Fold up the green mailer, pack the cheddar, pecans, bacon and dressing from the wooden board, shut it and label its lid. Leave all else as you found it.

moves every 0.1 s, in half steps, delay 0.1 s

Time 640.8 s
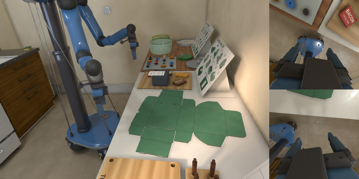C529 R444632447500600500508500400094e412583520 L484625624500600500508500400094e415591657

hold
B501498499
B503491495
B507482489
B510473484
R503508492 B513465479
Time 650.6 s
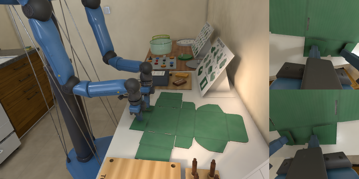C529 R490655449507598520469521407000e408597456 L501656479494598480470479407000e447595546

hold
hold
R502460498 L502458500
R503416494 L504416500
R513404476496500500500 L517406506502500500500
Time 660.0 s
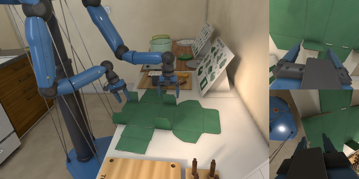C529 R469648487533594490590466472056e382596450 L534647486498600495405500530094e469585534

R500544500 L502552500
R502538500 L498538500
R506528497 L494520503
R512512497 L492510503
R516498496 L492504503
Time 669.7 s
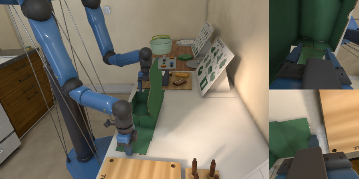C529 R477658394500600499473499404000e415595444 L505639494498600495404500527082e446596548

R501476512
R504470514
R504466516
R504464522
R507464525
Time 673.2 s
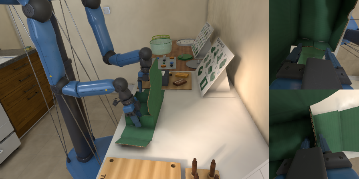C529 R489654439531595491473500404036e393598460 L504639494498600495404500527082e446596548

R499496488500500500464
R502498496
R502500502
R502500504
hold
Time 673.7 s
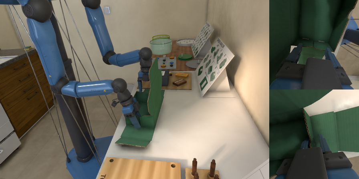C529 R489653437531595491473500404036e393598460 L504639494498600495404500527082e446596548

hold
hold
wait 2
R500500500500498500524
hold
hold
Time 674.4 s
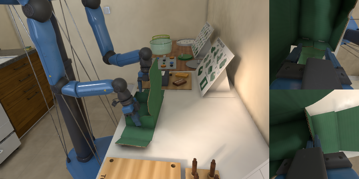C529 R489653437531595491472500404006e393598460 L504639494498600495404500527081e446596548

hold
hold
hold
R502492500
R502452500
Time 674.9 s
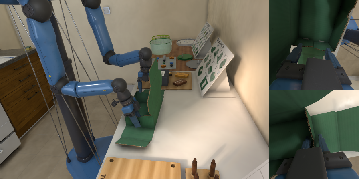C529 R489653437531595491473500404030e392598460 L504639494498600495404500527081e446596548

R502410496500500500470
R498400480500500504500
R492412461503500508500
R482448430506500513500
R475482402506498519500
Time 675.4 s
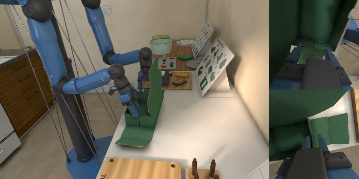C529 R488633433529595492473500404030e397598459 L504639494498600495404500527081e446596548

R473502388504498522500
R471512388504500522500
R472522390505500524500
R472534396505500524500
R476558410504500520500
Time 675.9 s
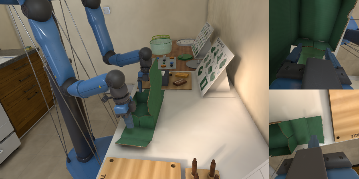C529 R480633404511599498474501403000e410596449 L504639494498600495404500527081e446596548

R480572432504500514500
R488550461
hold
hold
hold
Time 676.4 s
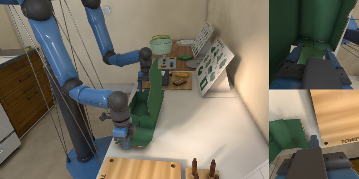C529 R476645389501600501474501403000e416594441 L504639494498600495404500528081e446596548

hold
hold
R502502500
R504502500
hold
hold
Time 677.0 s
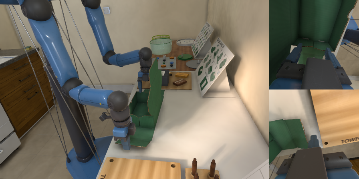C529 R476645389501600500474501403000e416594442 L504639494498600495404500528081e446596548

hold
R503538506504500500500
R503572512508500499500
R503560512508500499500
R505530509508500497500
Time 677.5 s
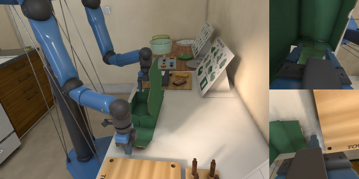C529 R477653391501600504474504403000e416594441 L504639494498600495404500528081e446596548

R506512513508500497500
R506504517510500497500
R506492521517500494500
R506482521527500493500
R509480525531500492500
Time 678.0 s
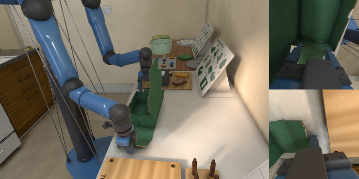C529 R478656396505598517475518405000e416594441 L504639494498600495404500528081e446596548

R509482529531500490500
R510488531531500490500
R510490533531500492500
R510490533531500492500
R510484535529500493500
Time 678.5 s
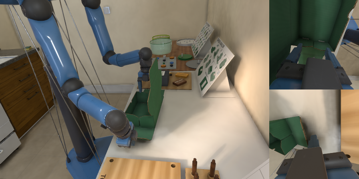C529 R480652404513588545477547415000e418592436 L504639494498600495404500528082e446596548

R512474531521500494500
R509464529510500497500
R510456533494500497500
R512450535481500494540
R512450539475502491540
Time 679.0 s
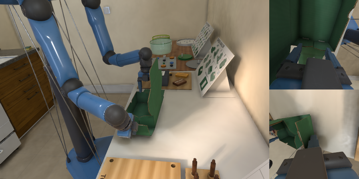C529 R482644412517583553479556420000e417593438 L504639494499600495404500528082e446596548

R515452541471502489540
R515456547469502491540
R518460552467504492540
R519470560467506494540
R519480564467506494540
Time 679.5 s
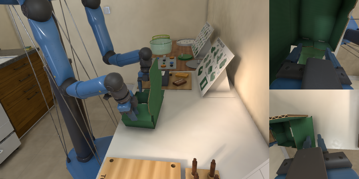C529 R487630426526594524481529406032e407597451 L504639494498600495404500528081e446596548

R517492560469506493534
R514502555473506495500
R511510545477506496500
R510520533482506498500
R509538523488504499500
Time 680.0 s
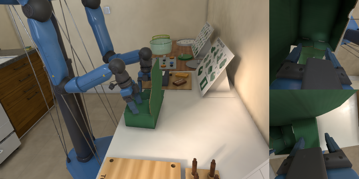C529 R490629439531595498476506403073e398598458 L504639494499600495404500528082e446596548

R506554515494502499494
R502560504
R500560496500500498485
R500556496
R500550496500500500480
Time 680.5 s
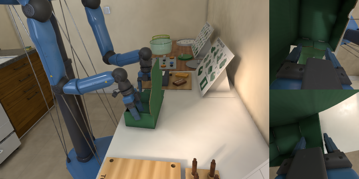C529 R491644442532594491474500404058e394598459 L504638494498600495404500528082e446596548

R499542492
R497544492502498502490
R499532490
R499524490500500502497
R498512482
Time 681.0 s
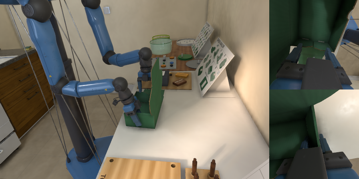C529 R490653440532594492474501403035e393598459 L504638494498600495404500528082e446596548

R495508474498500500500
R495506470
R495502472500500498465
hold
R501502492
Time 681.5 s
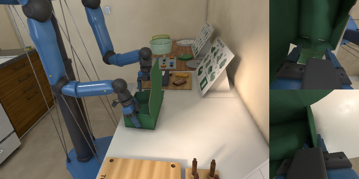C529 R489654437531595492473500404024e393598460 L504638494498600494404500527083e446596548

R504502500498498500500
hold
hold
hold
hold
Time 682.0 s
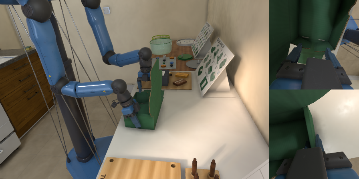C529 R489654436531595492473500404013e393598460 L504638494498600495404500528082e446596548

hold
R502506500500498500508
R502510498
R502516498
R502522500
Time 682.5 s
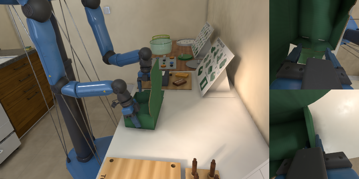C529 R489654436532594491474500404012e393598460 L504638494498600495404500528082e446596548

R502528500
R502532498500500500508
R502534498
R502536498
hold
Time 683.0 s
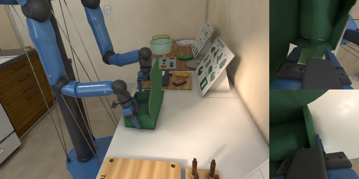C529 R489655436531595491473499404014e393598460 L504638494498600494404500527082e446596548

hold
hold
R504532500
R504534500
hold
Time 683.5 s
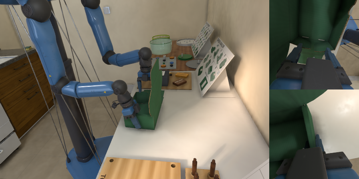C529 R489655436531595491473500404014e394598459 L504638494498600494404500527081e447596548

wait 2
R504516498500498498490
R504502500
R504500500
hold
R506502499500498496500
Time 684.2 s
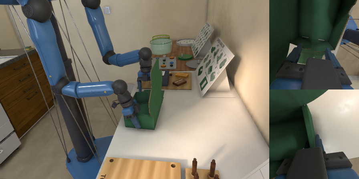C529 R488655436530595492473500404014e393598460 L504638494498600495404499527081e446596548

hold
R506498499
R506494499
R504490500
R504490500
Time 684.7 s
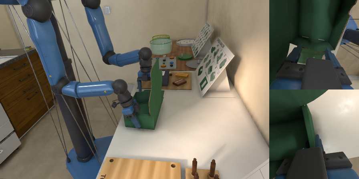C529 R488655436530595491473499404013e394598460 L504639494498600495404499527081e446596548

hold
hold
hold
R504504500504498496508
R504512500
R504516498
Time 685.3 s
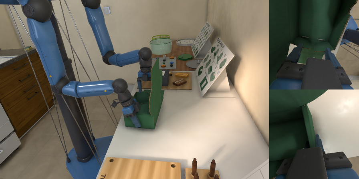C529 R489654436530595491473499404013e394598459 L504639494498600495404499527081e446596548

R504516498
R504520500
R504526498
R502530498
R502534498
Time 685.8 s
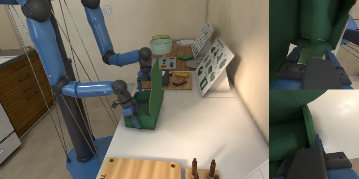C529 R489655436531595492474500404013e394598459 L504638494498600495404500527081e446595548

hold
R502534500500500498508
hold
hold
hold
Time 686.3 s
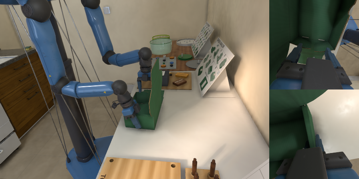C529 R489655436531595492474500404014e394598459 L504638494498600495404500527081e446596548

R502532500
hold
hold
R502534500
R502536500
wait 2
R502536500
hold
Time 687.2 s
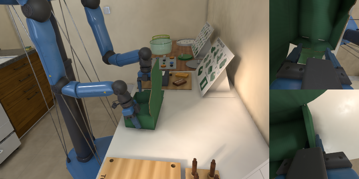C529 R489655436531595492474500404014e394598459 L504638494498600494404500527082e446596548

hold
R502530500500498498490 L499516492
R502524500 L496510484502498500460
R502518500 L500476496500484500460
R502512500 L506442515500466500460
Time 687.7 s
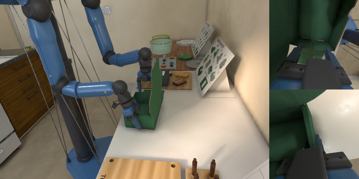C529 R489656436530595491474500404014e394598459 L503638493498600495403499525082e447596547

R502506500 L512448537500442498500
R502502498 L516476553500422498500
R498500486 L517492560498414498460
R493502477 L517496562498412500460
R491502471 L515498563498412500460
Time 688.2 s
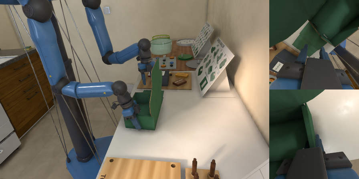C529 R489655434531595492474500403013e393598460 L506629503503600494405501469043e444597551

R491502471 L515502561500414500460
R491502471 L517514564503414506500
R493502473 L520534566505418509500
R496502484 L521570560505440508500
R499502494 L519592548505466506500
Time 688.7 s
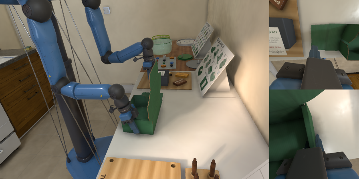C529 R486655426531595492474500403013e394598460 L512634523502600498464499407000e441597556

L511564527502486504500
hold
L500502498
hold
L497502492
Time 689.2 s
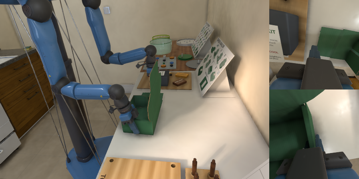C529 R486655426531595492474500403013e394598460 L514645528500600500473500404000e441597557

L487502455
L476504416
L471504399500498500500
L470504395
L471504399
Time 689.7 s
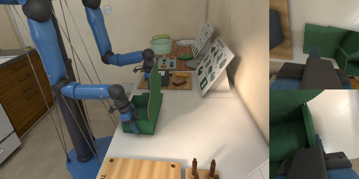C529 R486655426531595492474500403013e394598460 L509645510500600500474500403000e442597554

L473502404
L476500410
L479500420
L483500440
L490498469
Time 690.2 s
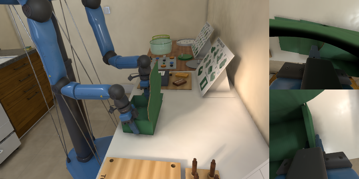C529 R486655426531595492474500403013e394598460 L502646486500600500474500403000e447595544

L507500525
L523500578
L528500604
L528500606
L528506604
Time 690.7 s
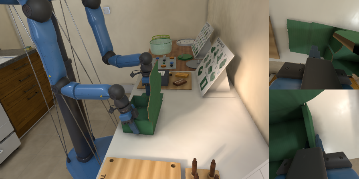C529 R486655426531595492474500403013e394598460 L505646497500600499474499403000e445596549

L527510602
L527514602
L525514596
L515508561
L506504521
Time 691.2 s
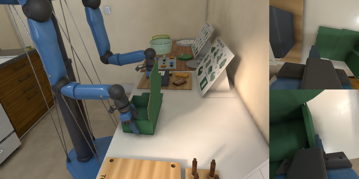C529 R486655426531595492474500403013e394598460 L513649527499600499474499403000e440597557

L502500502
hold
hold
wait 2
L502500500
hold
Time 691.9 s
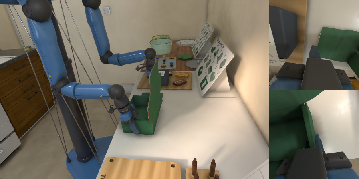C529 R486655426531595492474500403013e394598460 L513649528500600500474500403000e439597558

hold
hold
L500526500
L500552498
L500546498
L500526498
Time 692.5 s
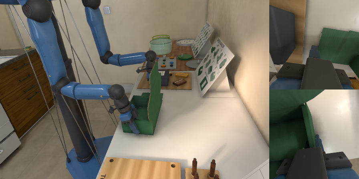C529 R486655426531595492474500403013e394598460 L513655528500600500474500403000e439597557

L497510494
L497502490
L497500488
L499498488
L499492492
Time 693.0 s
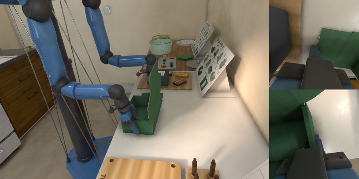C529 R486655426531595492474500403013e394598460 L513658526500600500474500403000e439597557

L499484494
L497476494
L497472494
L497466490
L496462486
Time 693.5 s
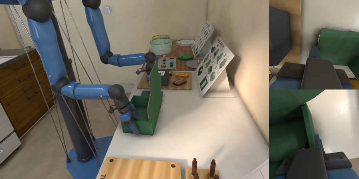C529 R486655426531595491474500403013e394598460 L513654525500600500474500403000e440597557

L494462481
L493464475
L493474473488500503500
L493486471477500507500
L492496469471500507500
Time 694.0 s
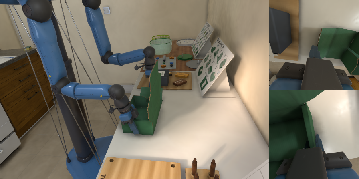C529 R486655425530595491474500403013e394598460 L511644520499600497474497404000e441597556

L490500465467500508500
L488492463469498508500
L490476463473500507500
L490468465478500504500
L492462469484500500500
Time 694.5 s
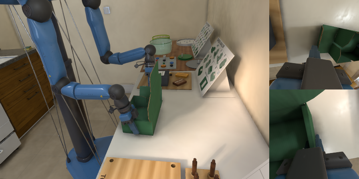C529 R486655425530595491474500403013e394598460 L509641511493595471475470408000e440597557

L490458463489500491500
L489456455496500482540
L488460451501500476540
L488466449505498475540
L486476447508496479540
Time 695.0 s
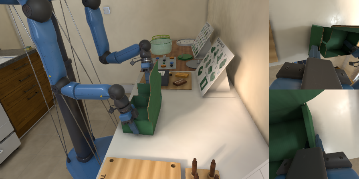C529 R486655426531595491474500403013e394598460 L506630502501593464472465410000e437598558

L486486447512496481540
L488494447514496484540
L488502449515496486540
L486510451515496488527
L487516455517494490500
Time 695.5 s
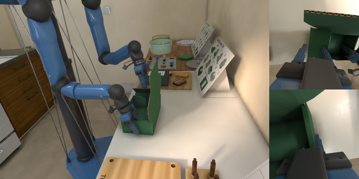C529 R486655426531595492474500403013e394598460 L503626486522595476470483406061e438597554

L488518463517494492500
L491522473515496492500
L494538483511498493500
L497554488506498495494
L498560498
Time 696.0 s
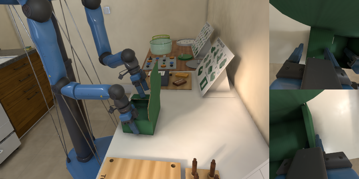C529 R486655426531595492475500403013e394598460 L500632476531595491474499403074e440596547

L500558504500500500485
L500554504
L500548504500502500483
L503542508
L501540508500500500490
